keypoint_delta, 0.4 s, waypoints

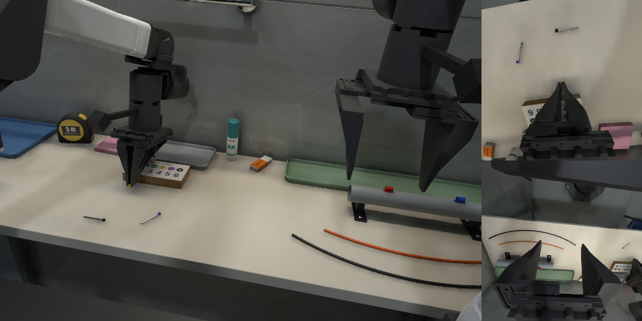R 170 182 313, -2 100 -1, -98 -2 17, 75. L -181 356 539, -6 98 -20, -97 -1 23, 5. Camera 382, 3 49 87, 100 -7 0

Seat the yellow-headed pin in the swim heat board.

R500500500 L497461471532500601524499604
